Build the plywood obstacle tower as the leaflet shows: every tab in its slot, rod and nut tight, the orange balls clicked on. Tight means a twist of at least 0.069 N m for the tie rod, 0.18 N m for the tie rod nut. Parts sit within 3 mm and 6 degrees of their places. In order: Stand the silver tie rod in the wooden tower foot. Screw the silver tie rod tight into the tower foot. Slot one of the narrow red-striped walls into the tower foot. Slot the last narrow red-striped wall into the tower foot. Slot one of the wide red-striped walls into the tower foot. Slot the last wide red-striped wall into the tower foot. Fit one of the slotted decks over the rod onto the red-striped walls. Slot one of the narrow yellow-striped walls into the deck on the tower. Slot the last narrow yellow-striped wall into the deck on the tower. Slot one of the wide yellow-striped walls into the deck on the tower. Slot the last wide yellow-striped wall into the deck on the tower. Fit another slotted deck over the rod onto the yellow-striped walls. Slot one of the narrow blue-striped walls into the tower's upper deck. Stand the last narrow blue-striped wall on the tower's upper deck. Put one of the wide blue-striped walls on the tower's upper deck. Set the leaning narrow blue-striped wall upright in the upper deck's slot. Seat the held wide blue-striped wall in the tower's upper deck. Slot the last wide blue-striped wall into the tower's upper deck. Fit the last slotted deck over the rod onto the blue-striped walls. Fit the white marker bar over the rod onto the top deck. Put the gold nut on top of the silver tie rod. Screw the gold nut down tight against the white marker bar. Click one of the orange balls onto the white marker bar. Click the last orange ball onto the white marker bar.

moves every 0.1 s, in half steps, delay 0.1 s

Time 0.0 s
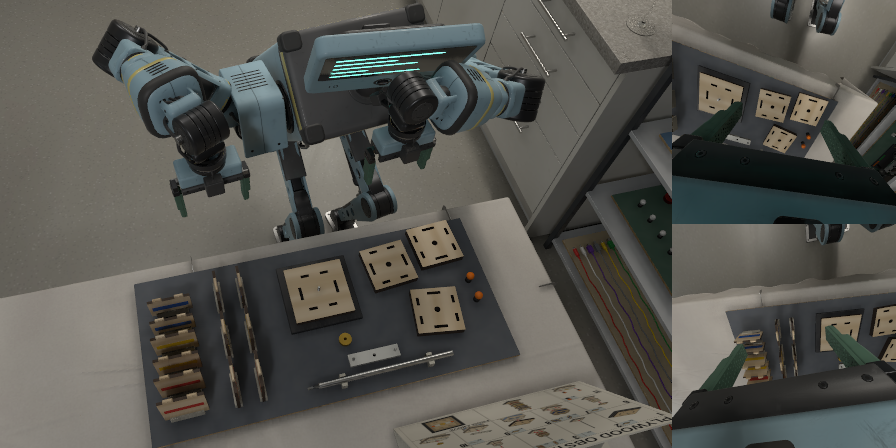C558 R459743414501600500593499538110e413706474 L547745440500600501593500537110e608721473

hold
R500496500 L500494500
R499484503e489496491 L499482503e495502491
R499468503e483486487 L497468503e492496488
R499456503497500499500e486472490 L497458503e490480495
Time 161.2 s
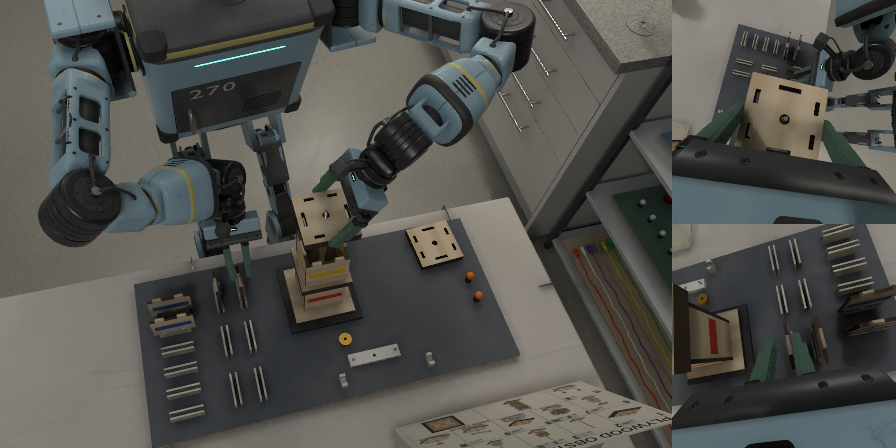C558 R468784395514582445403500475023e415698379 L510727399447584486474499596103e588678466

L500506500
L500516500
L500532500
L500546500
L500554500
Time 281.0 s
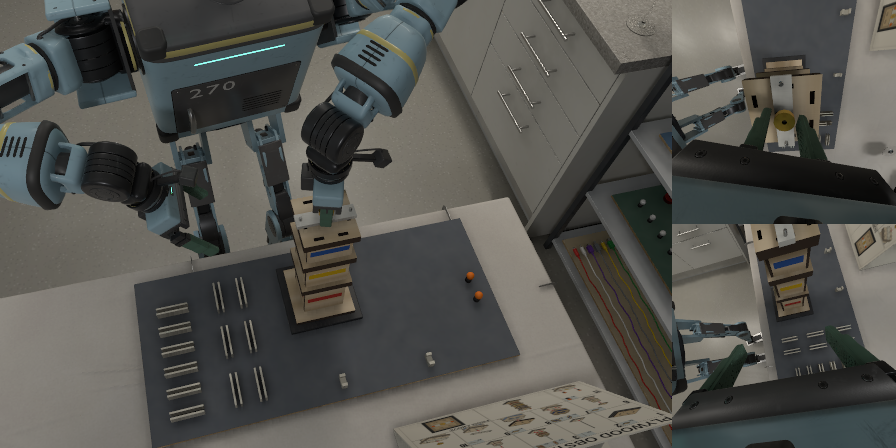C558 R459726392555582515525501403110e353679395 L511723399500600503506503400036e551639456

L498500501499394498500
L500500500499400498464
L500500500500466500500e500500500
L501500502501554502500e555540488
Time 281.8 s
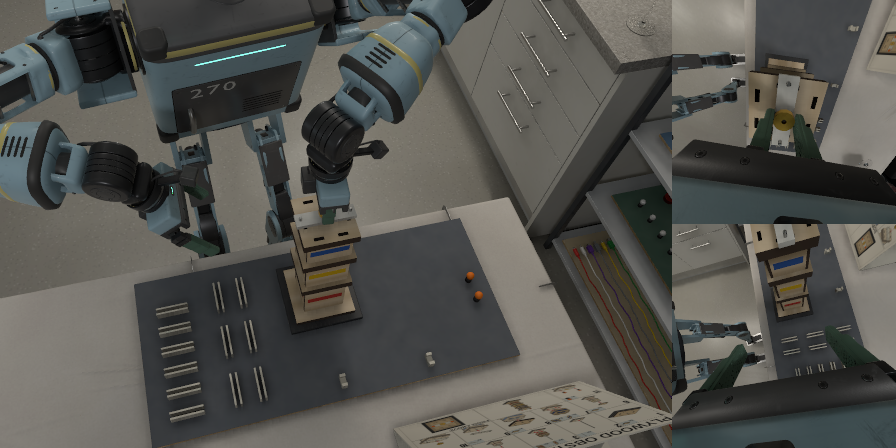C558 R459726392555582515525501403110e353679395 L511723399500600502507502400027e556644454

L498502501501612502500
L498502501503612501500
L498502501503610501500
L499502503501610502500
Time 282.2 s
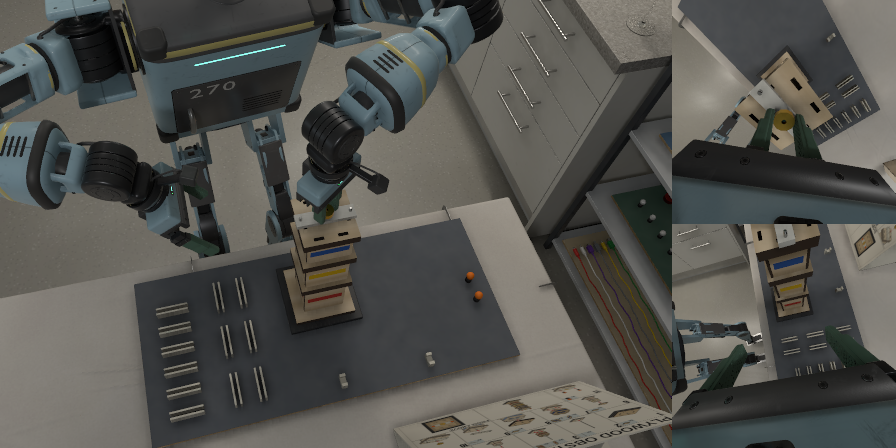C558 R459726392555582515525501403110e353679395 L511723399500600502430501428027e562652452

L499502503501610502500e513524494
L498502501501610502500
L498502501501612502500
L498502501501612502500
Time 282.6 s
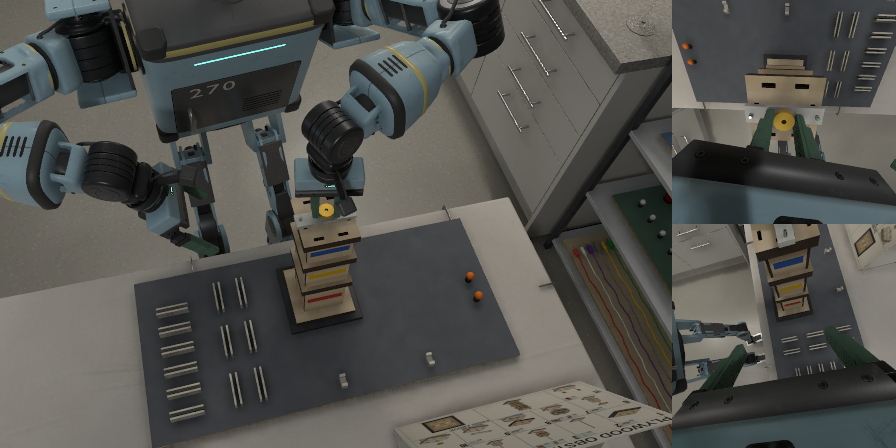C558 R459726392555582515525501403110e353679395 L511723399500600502400500503027e565657451

L498502501501610502500
L498502501501610502500e506522494
L499502503503612501500
L499502503503610501500
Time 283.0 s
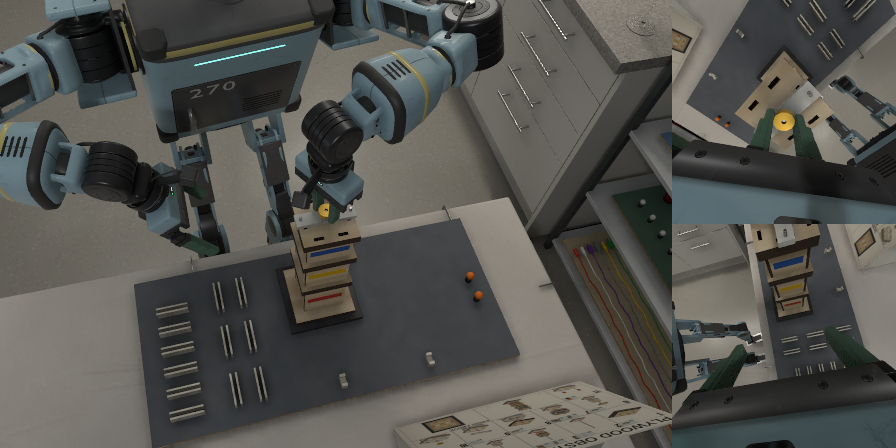C558 R459726392555582515525501403110e353679395 L511723399500600501435499576027e567663449

L498502501503610503500
L496502501503612503500e504522494
L497502503501610502500
L498502501501608502500e503514497
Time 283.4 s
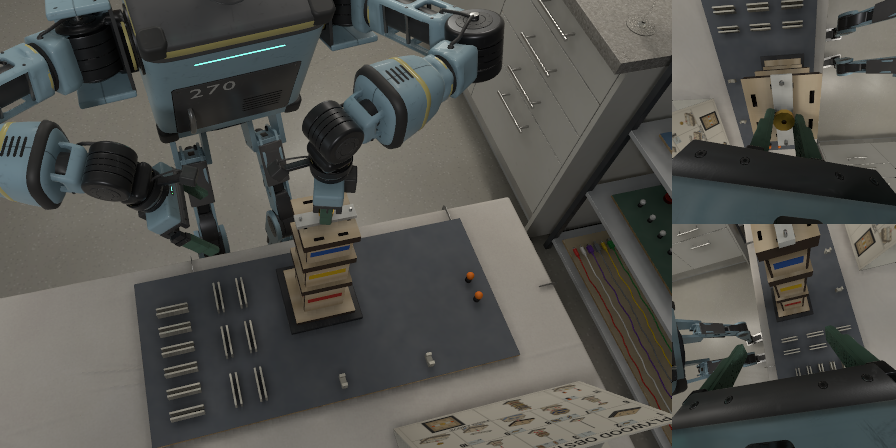C558 R459726392555582515525501403110e353679395 L511723399500600501513499599027e569668448

L498502501503606501500e502506499
L496502501501608502500
L496502501501610502500
L496502501501612502500
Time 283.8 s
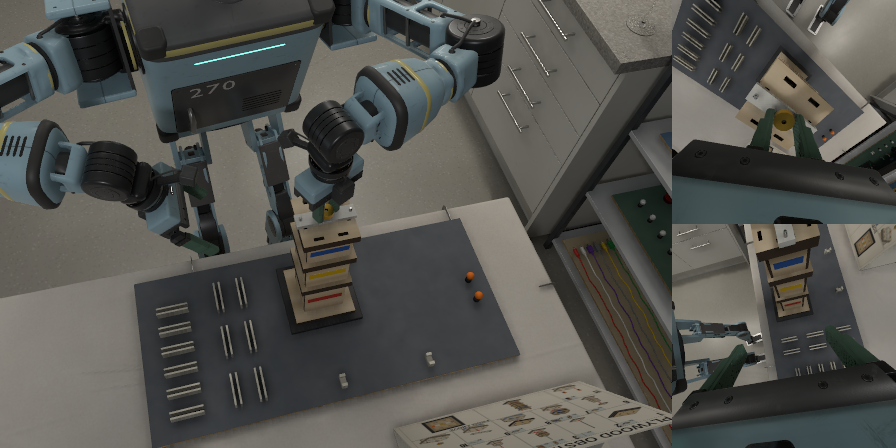C558 R459726392555582515525501403110e353679395 L511723399500600501581499559027e569671447

L496502501501612502500e501514496
L496502501501608502500
L496502501501576502500
L496500501501534502500
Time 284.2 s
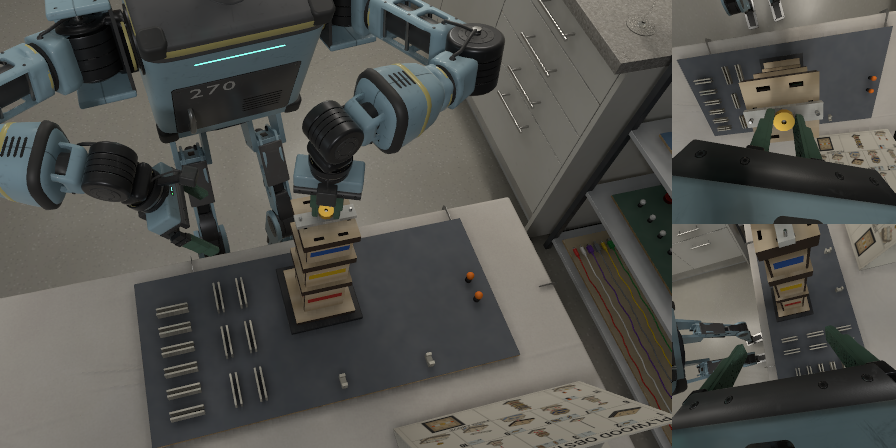C558 R459726392555582515525501403110e353679395 L511723399500600502599500483027e570674446

hold
hold
L496500501501454502510
L496500501501406502508
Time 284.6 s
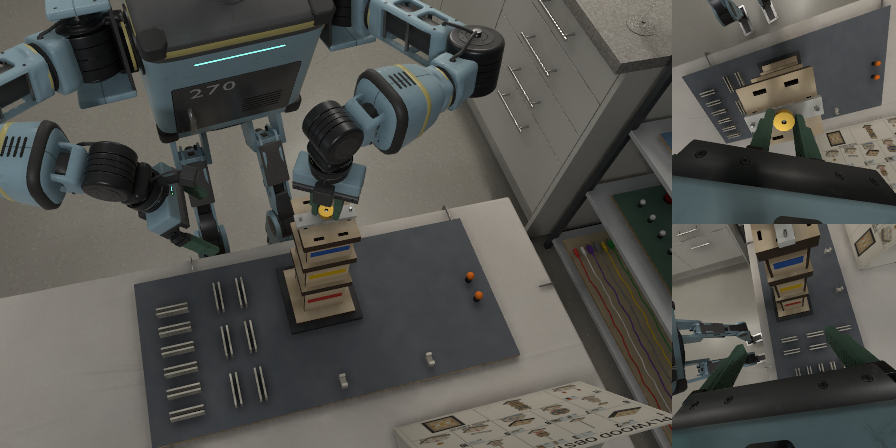C558 R459726392555582515525501403110e353679395 L511723399500600502598500480028e570675446

L498500501500390500500e497478505
L500500500500390500500
L500500500500390500500
L502500499500390500500
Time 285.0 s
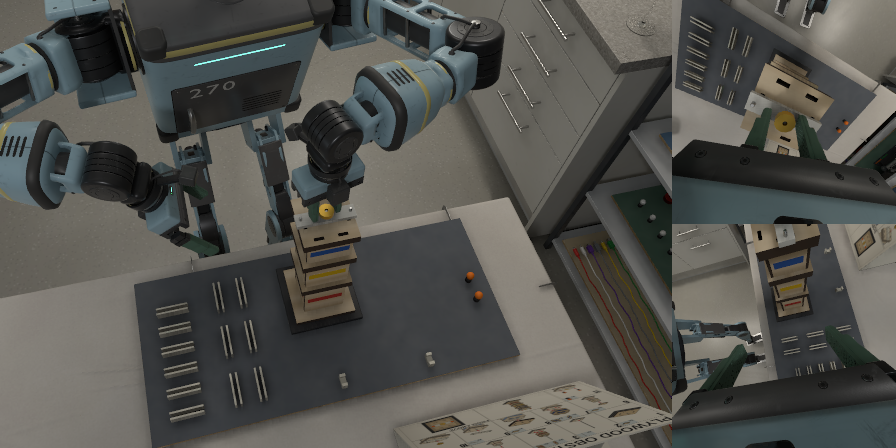C558 R458726392555582515525501403110e353679395 L510723399499600502582500558035e569672447

L501500497497390499500e498478507
L500500500499390498500
L498500501500390500500
Re502500499 L500500500500388500500e494476506
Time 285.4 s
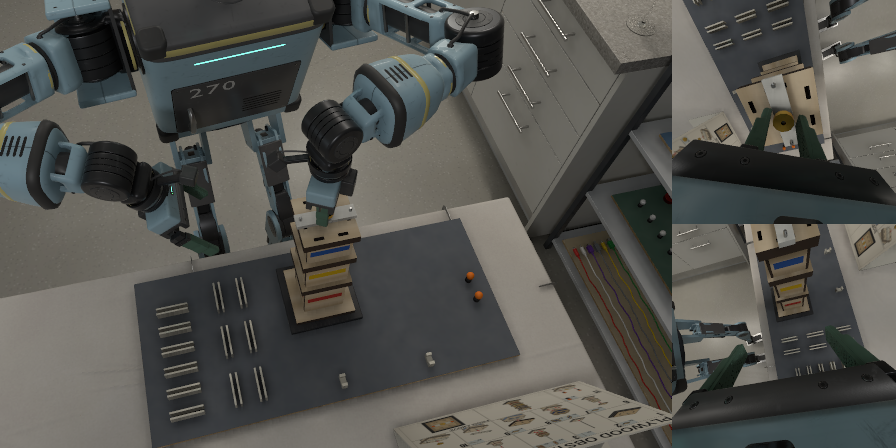C558 R458726392555582515525501403110e353679395 L511723399500600501513499599035e569668448

L502500499497390499500
L502498499497390499500
L500500500500388500500e492474507
L502500499500390500500
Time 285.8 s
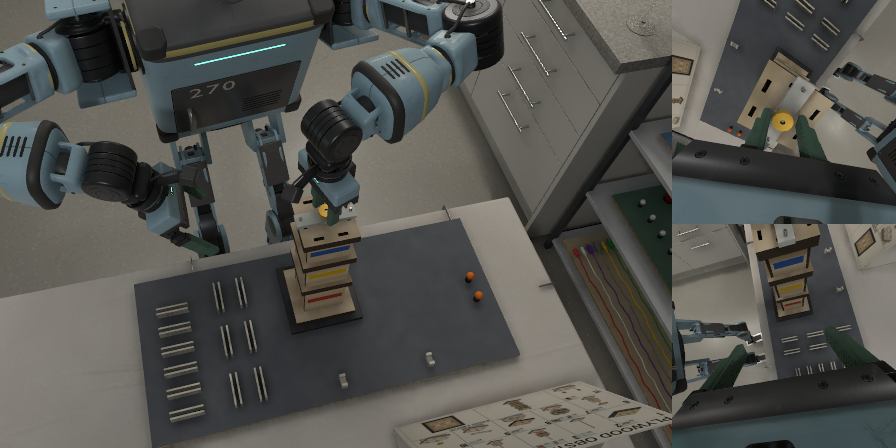C558 R459726392555582515525501403110e353679395 L511723399500600501435500576035e567663449

L500500500499390498500
L500500500499390498500
L500498500497388499500e485470507
L501500502497390499500
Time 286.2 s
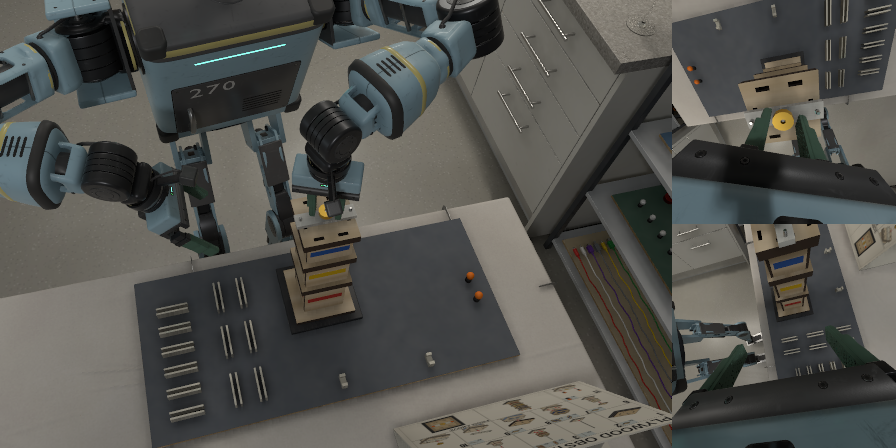C558 R459726392555582515525501403110e353679395 L511723399501600501400501503035e565658450

L501500502500390500500
L500500500500390500500e481472506
L501500497499388498500
L500498500499390498500
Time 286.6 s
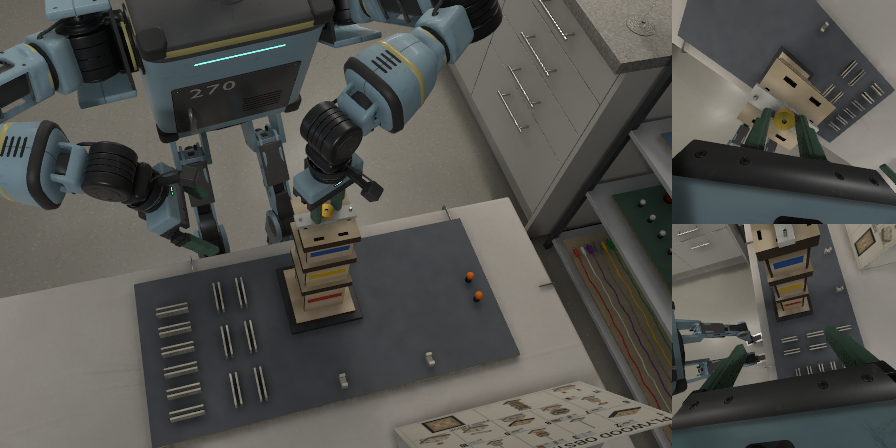C558 R459727392555582515525501403110e353679395 L511723399501600502431502428035e562651452

L500498500497390499500
L500500500497390499500e476466510
L500500500500390500500
L500500500500392500500
